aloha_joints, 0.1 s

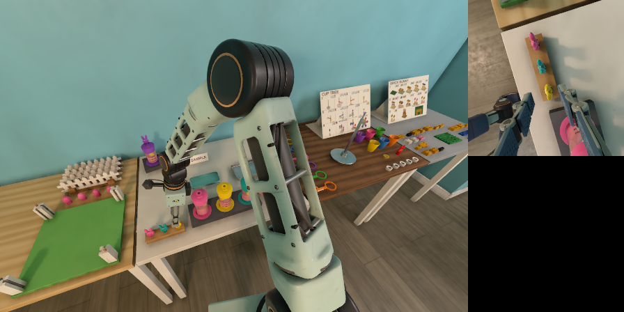R joints -12 35 23 114 -5 29 -65, 404 285 109, -3 20 -98, 99 16 1, 45. Torso joints 376. Base. Camera 3 122 740, 74 -12 -66, -16 -99 0
[-0.208, 0.608, 0.406, 1.984, -0.084, 0.510, -1.127, 0.32, 0.376, 0.000, 0.000, 0.000]

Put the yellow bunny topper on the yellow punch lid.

[-0.208, 0.608, 0.406, 1.985, -0.083, 0.509, -1.126, 0.32, 0.376, 0.000, 0.000, 0.000]
